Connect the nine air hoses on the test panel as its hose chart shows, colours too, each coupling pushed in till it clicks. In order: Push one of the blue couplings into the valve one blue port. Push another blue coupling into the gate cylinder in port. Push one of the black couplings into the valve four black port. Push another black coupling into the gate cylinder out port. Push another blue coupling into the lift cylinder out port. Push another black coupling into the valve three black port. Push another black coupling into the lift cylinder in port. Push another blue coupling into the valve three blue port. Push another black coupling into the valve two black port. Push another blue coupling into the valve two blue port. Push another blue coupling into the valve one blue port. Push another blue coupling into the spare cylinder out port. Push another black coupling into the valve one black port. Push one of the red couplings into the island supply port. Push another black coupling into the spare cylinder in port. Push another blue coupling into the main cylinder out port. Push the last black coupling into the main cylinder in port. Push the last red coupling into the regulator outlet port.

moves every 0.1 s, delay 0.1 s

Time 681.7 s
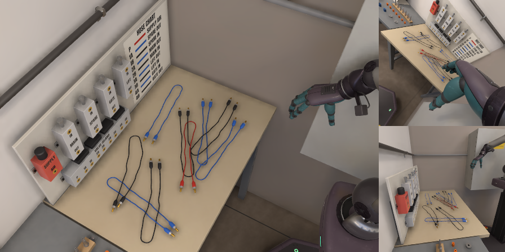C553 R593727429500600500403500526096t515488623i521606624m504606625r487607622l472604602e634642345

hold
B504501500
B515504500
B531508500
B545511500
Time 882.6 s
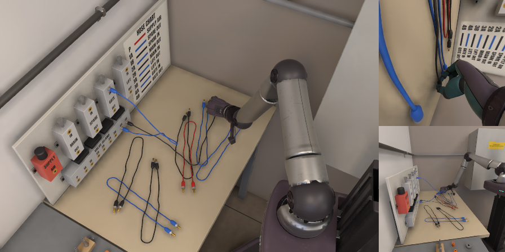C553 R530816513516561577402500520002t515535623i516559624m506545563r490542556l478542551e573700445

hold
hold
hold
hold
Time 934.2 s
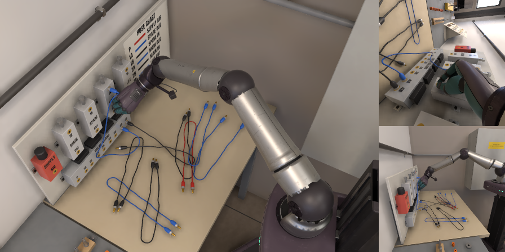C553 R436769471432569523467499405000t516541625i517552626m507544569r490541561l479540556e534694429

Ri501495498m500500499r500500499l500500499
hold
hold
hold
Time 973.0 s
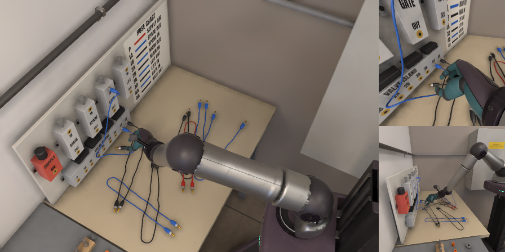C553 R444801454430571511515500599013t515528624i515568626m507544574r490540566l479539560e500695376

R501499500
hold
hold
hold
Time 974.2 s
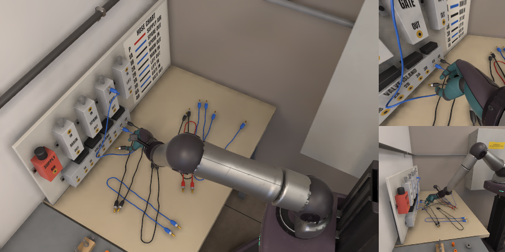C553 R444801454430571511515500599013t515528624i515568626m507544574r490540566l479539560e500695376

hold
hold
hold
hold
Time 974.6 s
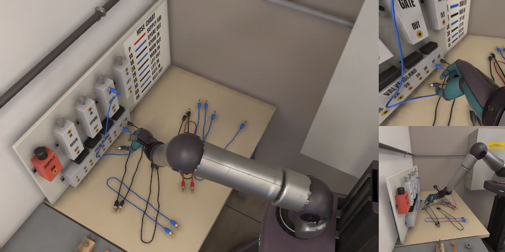C553 R444801454430571511515500599013t515528624i515568626m507544574r490540566l479539560e500695376

hold
hold
hold
hold
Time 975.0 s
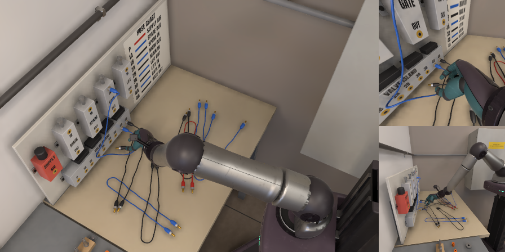C553 R444801454430571511515500599013t515528624i515568626m507544574r490540566l479539560e500695376

hold
hold
hold
hold
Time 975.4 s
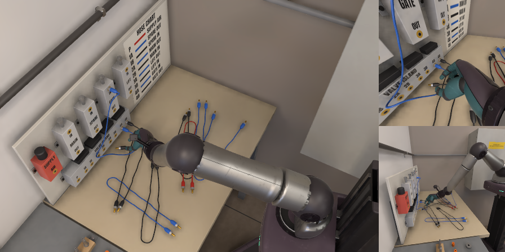C553 R444801454430571511515500599013t515528624i515568626m507544574r490540566l479539560e500695376

hold
hold
hold
hold
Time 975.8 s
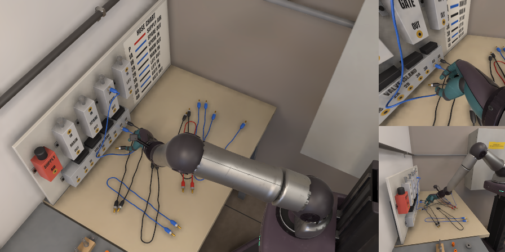C553 R444801454430571511515500599013t515528624i515568626m507544574r490540566l479539560e500695376

hold
hold
hold
hold
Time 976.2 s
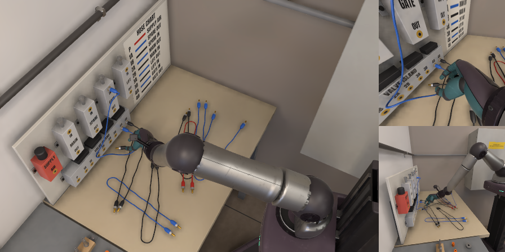C553 R444801454430571511515500599013t515528624i515568626m507544574r490540566l479539560e500695376

hold
hold
hold
hold
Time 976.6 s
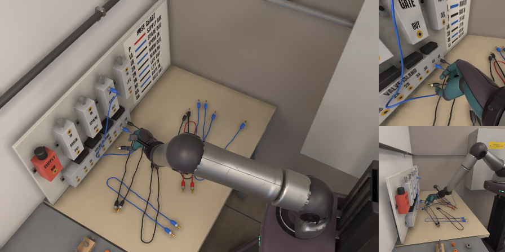C553 R444801454430571511515500599013t515528624i515568626m507544574r490540566l479539560e500695376

hold
hold
hold
hold
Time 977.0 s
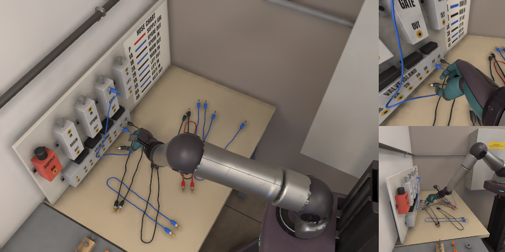C553 R444801454430571511515500599013t515528624i515568626m507544574r490540566l479539560e500695376

hold
hold
hold
hold
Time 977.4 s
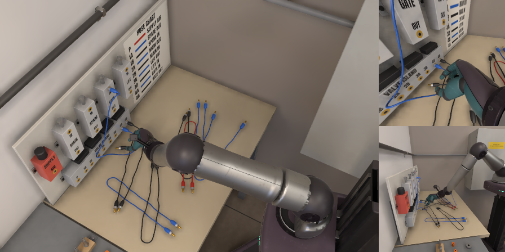C553 R444801454430571511515500599013t515528624i515568626m507544574r490540566l479539560e500695376

hold
hold
hold
hold
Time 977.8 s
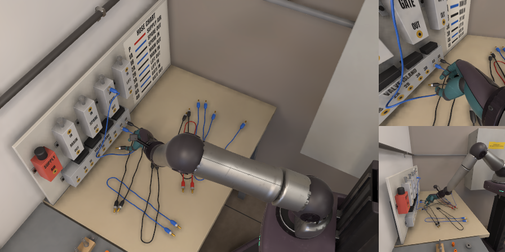C553 R444801454430571511515500599013t515528624i515568626m507544574r490540566l479539560e500695376

hold
hold
hold
hold
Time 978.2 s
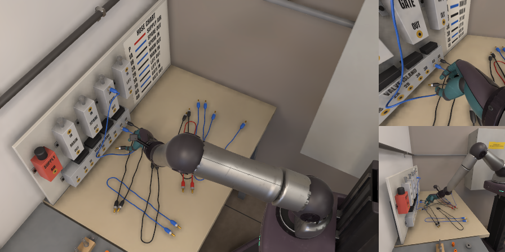C553 R444801454430571511515500599013t515528624i515568626m507544574r490540566l479539560e500695376

hold
hold
hold
hold
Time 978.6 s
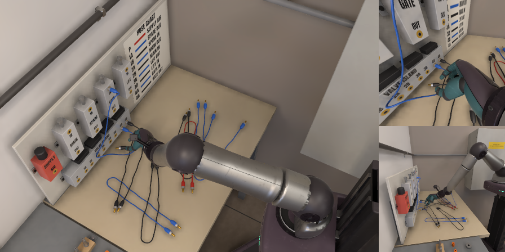C553 R444801454430571511515500599013t515528624i515568626m507544574r490540566l479539560e500695376

hold
hold
R495506502
R489514505500499500500
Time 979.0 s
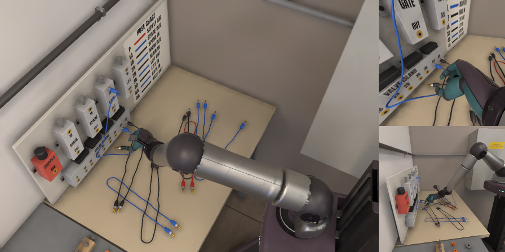C553 R444801454430571511515500599013t515528624i515568626m507544574r490540566l479539560e500695376

R483524509500498500500
R481530512
R484531512500498500500
R488528511500498500500
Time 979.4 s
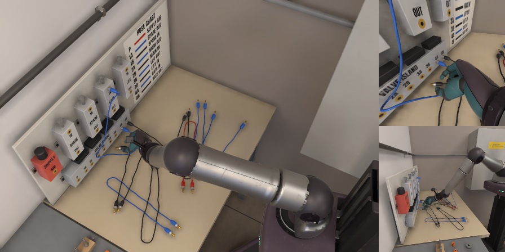C553 R439808457430571510514500599013t515528624i515568626m507544574r490540566l479539560e498701378

R493521508
R496513505
hold
R500503501i500499500
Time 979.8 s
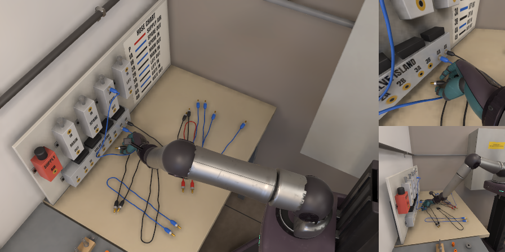C553 R436815459430571509512500599013t515528624i515568626m507544574r490540566l479539560e497709382

hold
hold
Rl500501500
Ri499499500
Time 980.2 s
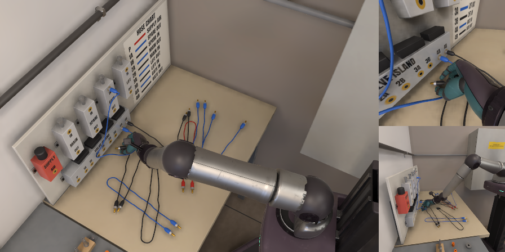C553 R436815459430571509512500599012t516528624i516567626m507544574r490540566l479539560e497710382

hold
Rt499499501
R501501500
Ri500499499
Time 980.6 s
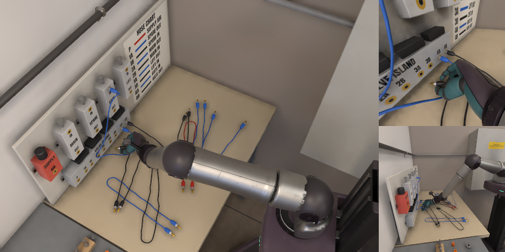C553 R436815460430571509512499599012t516528625i515566626m507544574r490540566l479539559e497710382

hold
Rt498499500
hold
Rl500500501
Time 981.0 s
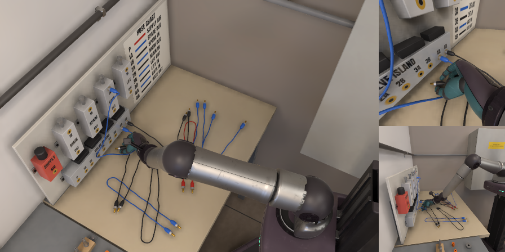C553 R436815459430571509512500599011t516528625i515565625m507544574r490540566l479539559e497710382

hold
hold
Rt498498499
hold
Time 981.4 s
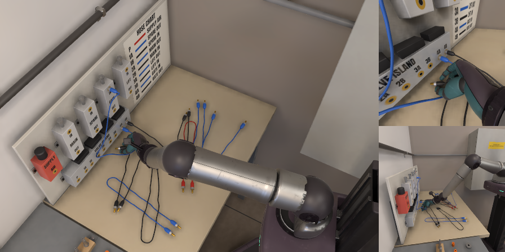C553 R436815459430571509512500599011t516528625i515565625m507544574r490540566l479539560e497710382

hold
hold
Rt498499501
Rt498498501
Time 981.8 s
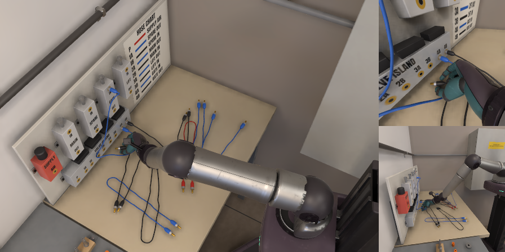C553 R436815460430571509512500599012t515527624i515565625m507544574r490540566l479539560e497710382

Rt499503501i500497501
R500501500t499504500
Rt499505500i500496500
Rt500506500i501493500
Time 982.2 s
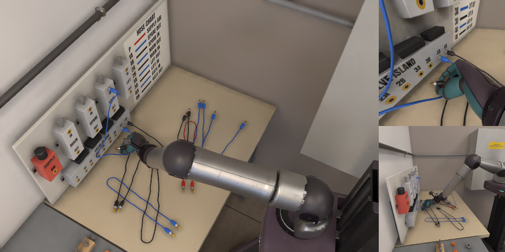C553 R436815459430571509512500599009t516530625i515563626m507544574r490540566l479539560e497710382

R500501500t499505500
Rt499506500i501494500
Rt499505498i501494498l500500499
Rt500511497i502489497m500500498r500500498l500500498
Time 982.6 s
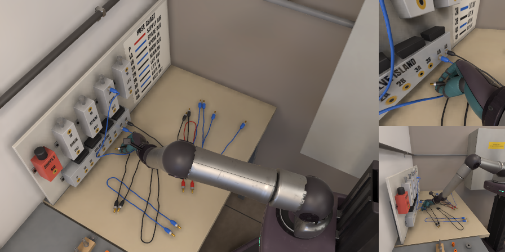C553 R435815459430571509512500599004t516533625i516559627m507544574r490540566l479539560e497710382

Rt500516495i502484495m500500497r500500497l500500497
Ri502485495m500500497l501500497
R501501500m500500497r500500497
Rm500500497r500500497l501501498
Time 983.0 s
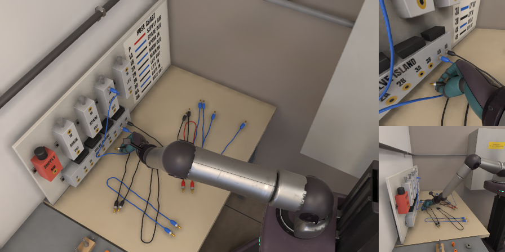C553 R435815460430571509512500599002t516533625i516557626m507544571r490540563l479539557e497710382

Rm500500497l501500498
Rm500500497r500500497l500500498
hold
Rm500500497r500501497l500500498
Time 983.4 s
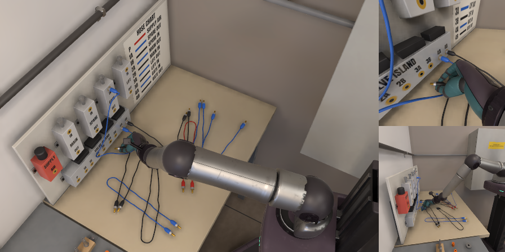C553 R435815460430571509512500599002t516533625i516557626m507544568r490540560l479540554e497710382

hold
Rm500500497r500501498l500501498
hold
hold
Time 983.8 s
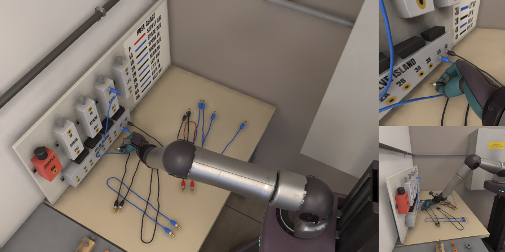C553 R435815460430571509512500599002t516533625i516557626m507544565r490541557l478540552e497710382

Rm500501498r500501499l500501499
hold
hold
Rr499501499
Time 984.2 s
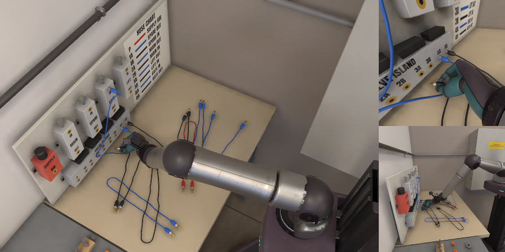C553 R435815460430571509512500599003t516533625i516557626m507545563r490542556l478542551e497710382

hold
hold
hold
hold
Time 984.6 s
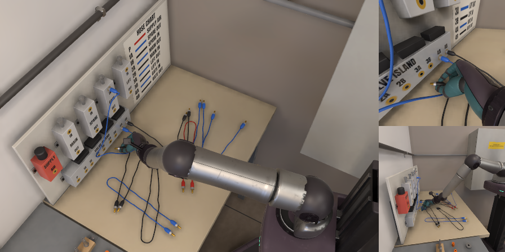C553 R435815460430571509512500599003t516533625i516557626m507545562r489542556l478542551e497710382

hold
hold
hold
hold
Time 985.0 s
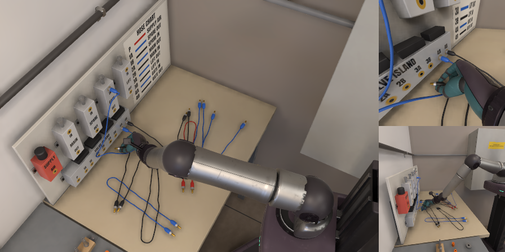C553 R435815460430571509512500599003t516533625i516557626m507545562r489542556l478542551e497710382

hold
hold
hold
hold
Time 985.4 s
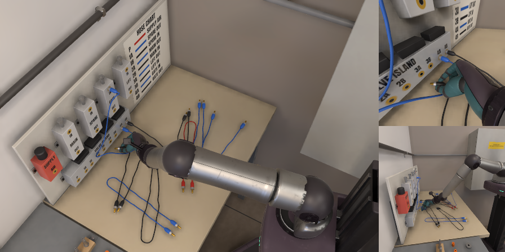C553 R435815460430571509512500599003t516533625i516557626m507545562r489542556l478542551e497710382

hold
hold
hold
hold
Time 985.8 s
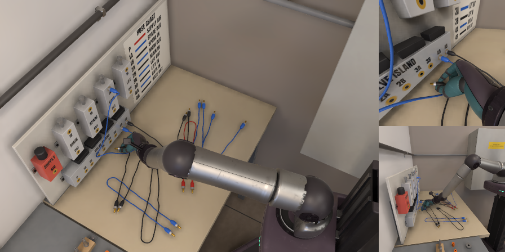C553 R435815460430571509512500599003t516533625i516557626m507545562r489542556l478542551e497710382

hold
hold
hold
hold
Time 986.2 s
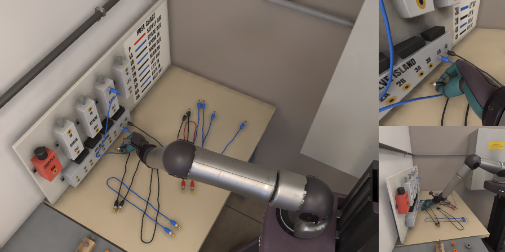C553 R435815460430571509512500599003t516533625i516557626m507545562r489542556l478542551e497710382

hold
hold
hold
hold
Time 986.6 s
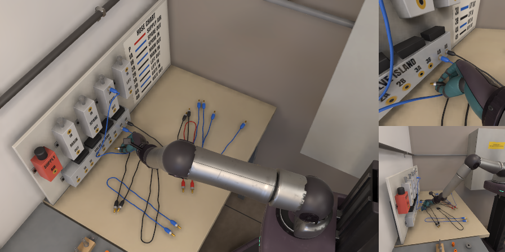C553 R435815460430571509512500599003t516533625i516557626m507545562r489542556l478542551e497710382

hold
hold
hold
hold
